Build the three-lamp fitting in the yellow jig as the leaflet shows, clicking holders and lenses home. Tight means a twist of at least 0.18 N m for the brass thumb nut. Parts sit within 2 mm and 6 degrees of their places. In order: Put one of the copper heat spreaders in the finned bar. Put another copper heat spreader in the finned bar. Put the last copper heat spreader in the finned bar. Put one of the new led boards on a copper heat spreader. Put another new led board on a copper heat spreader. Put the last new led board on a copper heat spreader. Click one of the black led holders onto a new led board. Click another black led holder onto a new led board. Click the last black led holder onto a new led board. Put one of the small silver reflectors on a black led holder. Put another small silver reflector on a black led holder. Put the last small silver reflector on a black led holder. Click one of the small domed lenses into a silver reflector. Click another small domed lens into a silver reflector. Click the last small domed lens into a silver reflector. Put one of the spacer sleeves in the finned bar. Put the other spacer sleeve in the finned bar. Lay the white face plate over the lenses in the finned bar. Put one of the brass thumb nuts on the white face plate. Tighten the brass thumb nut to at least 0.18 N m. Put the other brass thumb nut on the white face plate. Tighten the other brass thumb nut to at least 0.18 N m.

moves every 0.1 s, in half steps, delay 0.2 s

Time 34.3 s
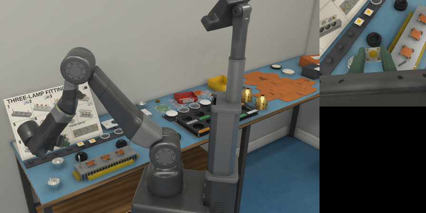C527 R405708566542564564585497447029e436599517

R548574475509552496500
R526580486505540497500
R513564493504526499500
R505540497
hold
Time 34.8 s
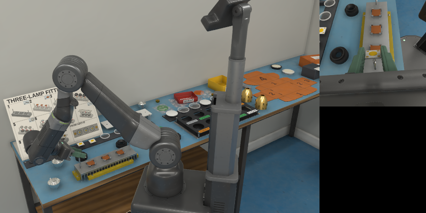C527 R417722560566559547558499419029e423611518

hold
hold
R514498509500500500507
R526498517
R532502522
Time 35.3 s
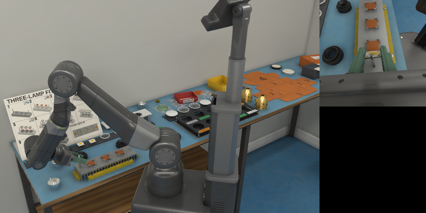C527 R417725560567559545556500417029e423612519

R531506520
R524510515
R512512508
R505512503
R502508500
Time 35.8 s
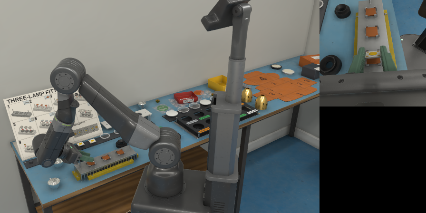C527 R425727565567558545556500417029e423611522

R500506498
R498506498
R498508498
R500510498
R500512498
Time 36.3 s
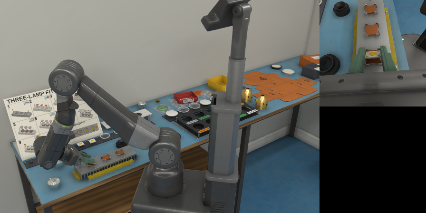C527 R424729565567558545556500417029e422613522

R502510500
R502508500
hold
hold
hold
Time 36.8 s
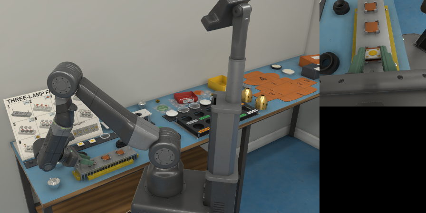C527 R424731564567558546556500417029e421615522

R504502501505500493500
R507500503511500483500
R505500503512500481500
R504500501512500483500
R504500501508500490500
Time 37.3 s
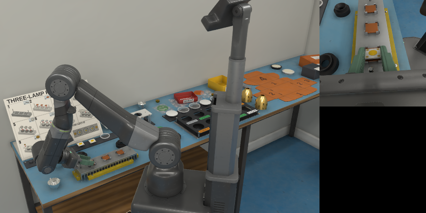C527 R424731564572550549556500417029e417620521

hold
hold
R504502501500500500510
R502502502500500500508
hold
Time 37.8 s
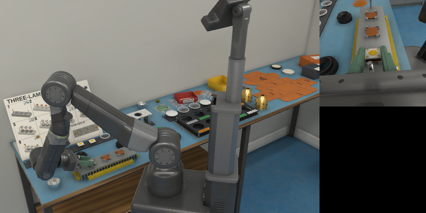C527 R424731565575543551556500417029e415622520

hold
hold
R502498500
hold
hold
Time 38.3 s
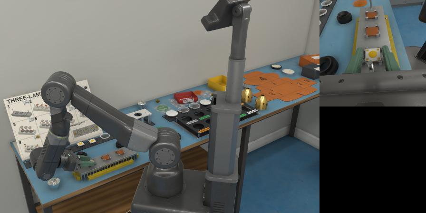C527 R424731565575543551556500417037e415623520

hold
R502468502497500503500
R504436507494500508500
R507428531489500517500
R505442556485500522507
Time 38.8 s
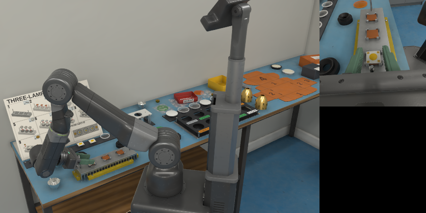C527 R424724565573546550556500417037e420616521

R486482581480502529500
R461522597477502534500
R441542602477500536500
R430548598477498536500
R425544595477498534500
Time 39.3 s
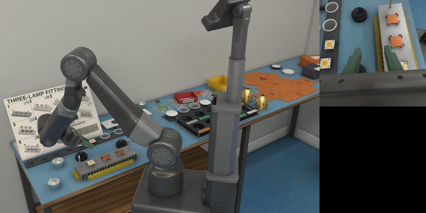C527 R417722587557573538555500417044e431606538

R425536595480500531500
R440530579488500519500
R458524557496500509500
R478514528
R494504508500498502500
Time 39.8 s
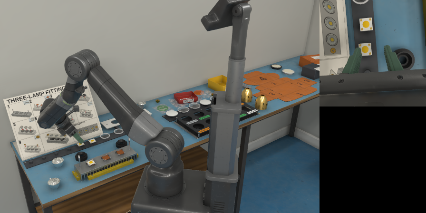C527 R400732611540588526555500416044e428615555

hold
hold
hold
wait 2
R499500496
hold
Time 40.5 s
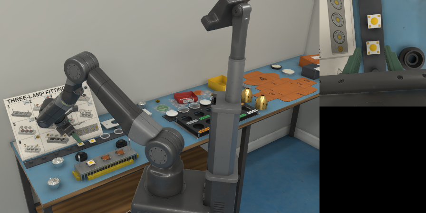C527 R399733611539588526556500417044e428616555

R502498498
hold
hold
R514518507
R524536513
R516532509
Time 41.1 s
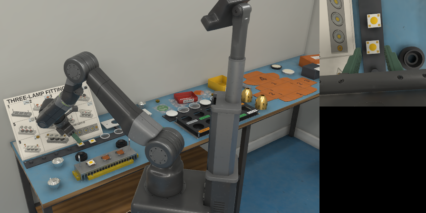C527 R400734612539588526556500417044e428617556

R506520501
hold
hold
R502498500500502500481
hold
